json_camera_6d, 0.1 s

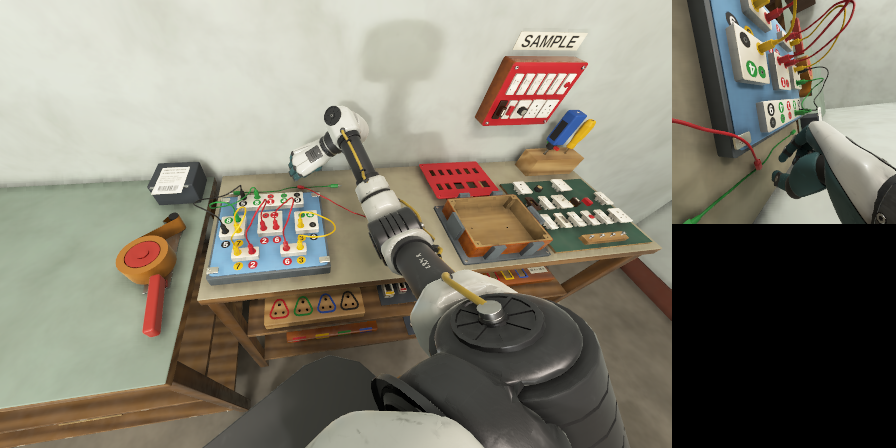R -109 -147 785, -39 19 90, -78 45 -43, 5, tips 15 32 125, 15 61 126, 7 43 74, -10 40 66, -21 39 60. Base. Head -38 46. Camera 578, 5 -64 -77
{"arm": {"position": [-0.109, -0.147, 0.785], "rotation": [0.486, 0.874, 0.027, -0.785, 0.449, -0.427], "gripper": 0.005, "thumb": [0.015, 0.032, 0.125], "index": [0.015, 0.061, 0.126], "middle": [0.007, 0.043, 0.074], "ring": [-0.010, 0.040, 0.066], "little": [-0.021, 0.039, 0.060]}, "base": [0.000, 0.000, 0.000], "head": [-0.662, 0.806]}

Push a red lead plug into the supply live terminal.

{"arm": {"position": [-0.082, -0.142, 0.784], "rotation": [0.462, 0.887, 0.012, -0.806, 0.426, -0.411], "gripper": 0.006, "thumb": [0.015, 0.033, 0.124], "index": [0.015, 0.062, 0.126], "middle": [0.007, 0.043, 0.074], "ring": [-0.010, 0.040, 0.066], "little": [-0.021, 0.039, 0.060]}, "base": [0.005, -0.004, 0.032], "head": [-0.662, 0.806]}
